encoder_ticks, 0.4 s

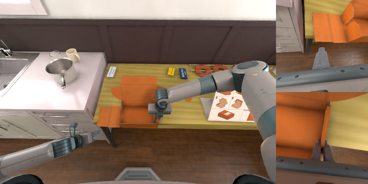R joints 75 27 -119 105 64 -60 89, 486 -123 826, 0 1 -100, -1 -100 -1, 9. L joints 4 61 -60 124 2 -42 85, 406 256 811, 54 -30 -79, 0 -93 36, 0. Torso joints 867. Base. Head 0 52. Camera 129 2 1585, 62 0 -79, 0 -100 0
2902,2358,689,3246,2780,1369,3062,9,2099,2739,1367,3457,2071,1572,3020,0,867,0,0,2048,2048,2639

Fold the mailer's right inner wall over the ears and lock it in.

2895,2360,688,3243,2774,1377,3057,7,2068,2701,1388,3382,2015,1633,3038,0,867,0,0,2048,2049,2638
